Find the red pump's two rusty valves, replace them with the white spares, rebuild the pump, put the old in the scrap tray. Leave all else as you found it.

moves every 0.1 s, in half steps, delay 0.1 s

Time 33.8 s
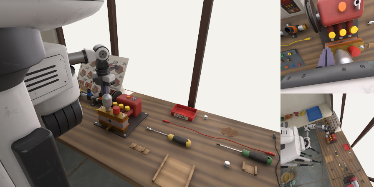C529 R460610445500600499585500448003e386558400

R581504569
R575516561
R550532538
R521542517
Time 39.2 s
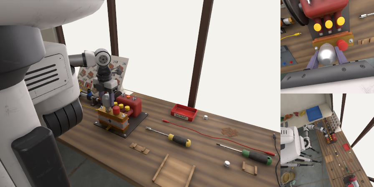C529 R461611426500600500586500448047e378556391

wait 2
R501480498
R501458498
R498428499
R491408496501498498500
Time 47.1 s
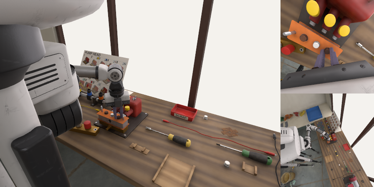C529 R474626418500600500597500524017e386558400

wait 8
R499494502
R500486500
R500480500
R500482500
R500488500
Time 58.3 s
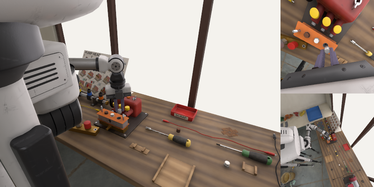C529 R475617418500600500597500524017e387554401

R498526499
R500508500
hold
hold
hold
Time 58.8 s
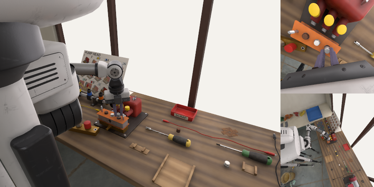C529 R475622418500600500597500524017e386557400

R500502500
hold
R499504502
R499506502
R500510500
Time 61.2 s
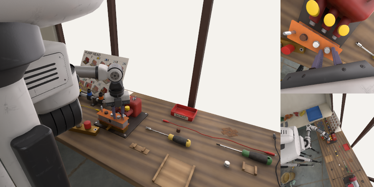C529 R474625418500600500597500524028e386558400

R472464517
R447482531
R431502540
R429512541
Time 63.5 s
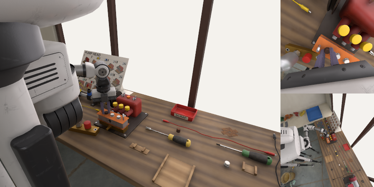C529 R457626428500600500597500524017e377558389

R500482500
R500480500
R500486500
R500492500
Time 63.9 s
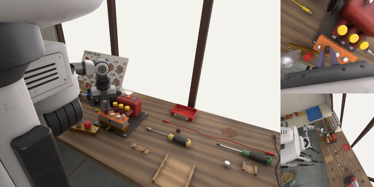C529 R457622428500600500597500524017e377556389

hold
hold
R505472498
R518448492e509482510
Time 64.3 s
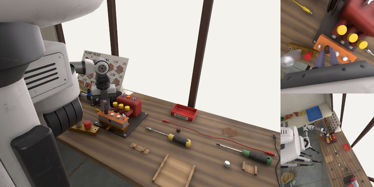C529 R458620428500600500597500524017e377555389

R549452478
R577474465
R592486460
R596488457
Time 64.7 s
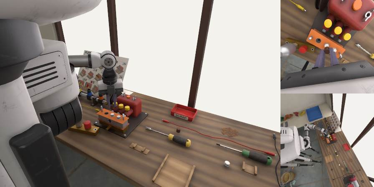C529 R472613422499600500597501524017e385551398

R596492457
R596502457501500498500
R590522460
R582542465
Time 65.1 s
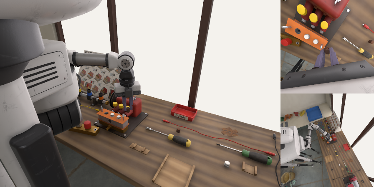C529 R491614413499600500597500524017e401550411

R566564472
R549582478
R531594486
R517594494
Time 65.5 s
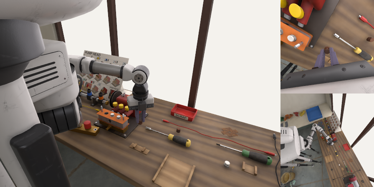C529 R502627408499600500597501524017e412555417

R507576498e511546504
R503552499e502536501
R500526500
R500508500
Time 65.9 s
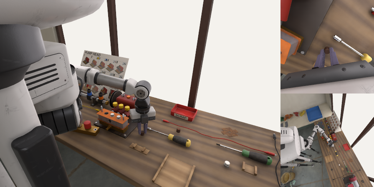C529 R503642407500600500597500524017e416565419

hold
hold
R500500500
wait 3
R500500500500500500513
hold
hold
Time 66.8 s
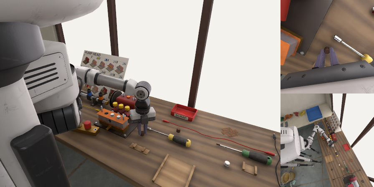C529 R503642407500600500597500524017e416565419

hold
hold
hold
R503490499
R510466495
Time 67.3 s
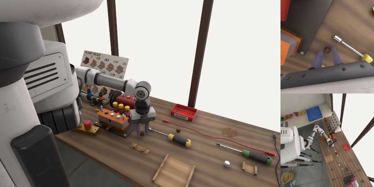C529 R503642407500600500597500524030e416565419

R527452487
R558464471
R585484457
R596496451
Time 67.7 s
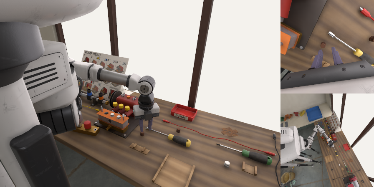C529 R512634403500600500597500524030e428562423

R596496451
R596496451e607516511
R595496453
R595496453
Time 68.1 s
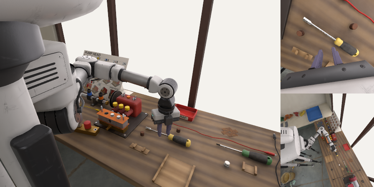C529 R532633392499600500597501524030e452564425

R595496453
R596494451499500497500
R595494453
R595494453
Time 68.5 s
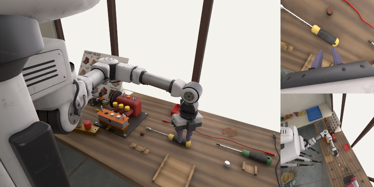C529 R552633382499600500597501524030e474565421

R593496452
R594496450
R593496452e593508452
R593498452
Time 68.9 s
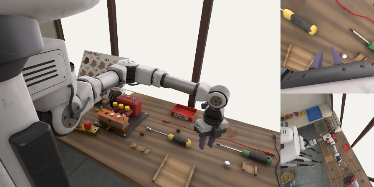C529 R572632372499600500597501524030e495565412

R581508460
R552526475
R523536490
R505526498
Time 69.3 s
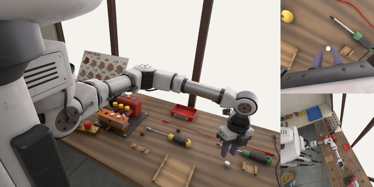C529 R586635364499600500597501524030e506568404

R502510501
hold
hold
hold
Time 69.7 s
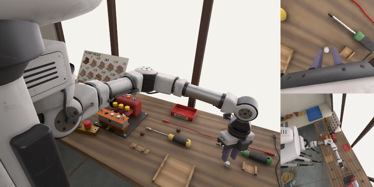C529 R586637364500600500597500524030e506568404

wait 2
R496510494
R494522487
R495526490
R500522496
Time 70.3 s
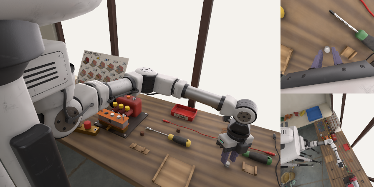C529 R586641363500600500597500524030e506570404

R500512500
hold
hold
hold
R500500500500500500480
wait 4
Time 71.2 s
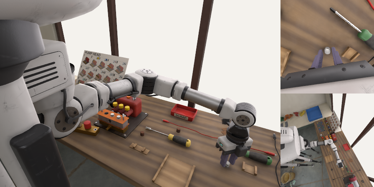C529 R586642363500600500597500524030e506571404

hold
hold
hold
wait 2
R498468499
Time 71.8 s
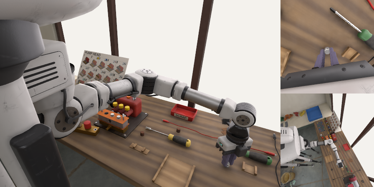C529 R586642363500600500597500524017e506571404

R492438503
R462432520
R431450536
R412466546
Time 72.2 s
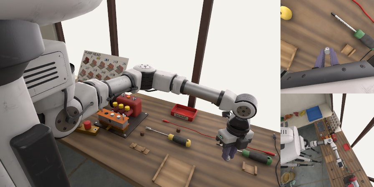C529 R581631365500600500597500524017e499564410

R405478547e407492552
R402482548e403496547
R402484548
R402482548
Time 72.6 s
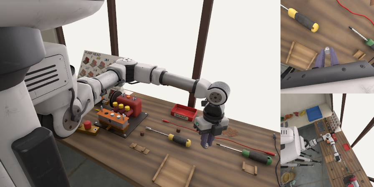C529 R561626375501600500597499524017e479562420

R400484548
R402482550
R404482551
R404482549
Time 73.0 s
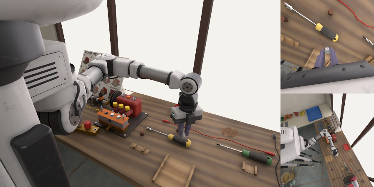C529 R540622386501600500597499524017e455559425

R402482548e390494497
R402482548
R402484548
R404482549
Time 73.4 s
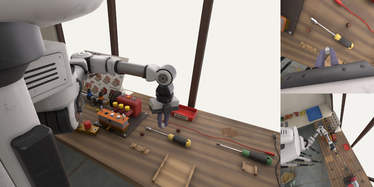C529 R520619396501600500597499524017e430558423

R405482547
R405482547501500503500
R402482548
R402482548e403496446
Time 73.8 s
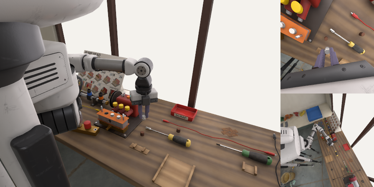C529 R500615407500600500597500524017e407555415

R402482548e405504440
R404482549
R404482549
R402484548
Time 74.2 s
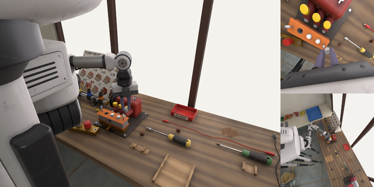C529 R482611416500600500597500524017e392556405

R405492547
R418522541
R433552535
R461564519
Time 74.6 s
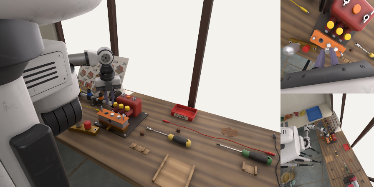C529 R461613427500600500597500524017e377559390

R484556509
R497536501
R500516500
hold
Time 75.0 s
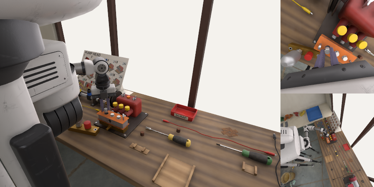C529 R457622429500600500597500524017e376562389

hold
hold
R502500501
R503502499
R503504499
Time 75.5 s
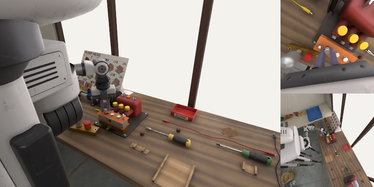C529 R457623429500600500597500524017e376563389

R500506500
R500508500
R500510500
R500510500
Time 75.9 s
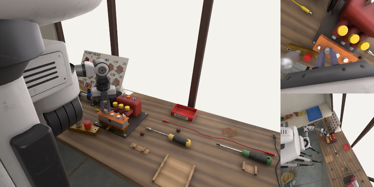C529 R458625428500600500597500524017e376563389

R500508500
R500508500
R500508500
R500508500
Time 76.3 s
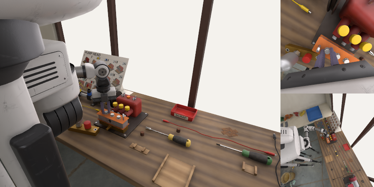C529 R458626428500600500597500524017e376564389

hold
hold
R500500500
hold
hold
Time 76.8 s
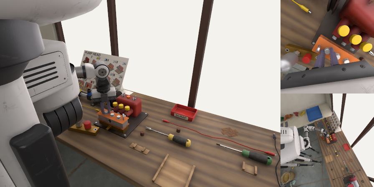C529 R458626428500600500597500524017e376564389

hold
hold
R500500500500500500513
hold
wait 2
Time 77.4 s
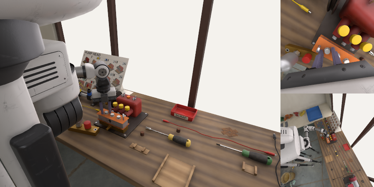C529 R458626428500600500597500524030e376564389

R498488499
R493464497500502500500
R475454493500510500500
R452464486500522500500
